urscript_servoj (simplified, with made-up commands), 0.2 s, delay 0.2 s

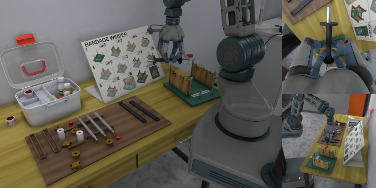R joints 66 -40 11 114 0 55 67, 439 -297 199, 0 0 -100, -4 -100 0, 21, tips 0 -21 156, 20 0 156, 0 19 157, -21 0 157. Torso joints 582. Base. Camera 32 637 624, 44 -73 -52, -86 -52 0
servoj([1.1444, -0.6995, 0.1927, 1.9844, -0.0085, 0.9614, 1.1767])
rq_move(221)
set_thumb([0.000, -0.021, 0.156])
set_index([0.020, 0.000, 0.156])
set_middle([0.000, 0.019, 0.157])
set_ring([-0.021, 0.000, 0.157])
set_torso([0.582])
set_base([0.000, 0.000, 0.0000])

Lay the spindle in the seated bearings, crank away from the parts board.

servoj([1.2690, -0.5811, 0.3273, 1.7715, 0.0019, 1.0387, 0.6693])
rq_move(244)
set_thumb([0.000, -0.009, 0.150])
set_index([0.000, 0.000, 0.146])
set_middle([0.000, -0.003, 0.145])
set_ring([0.001, 0.000, 0.145])
set_base([0.000, 0.000, 0.0004])
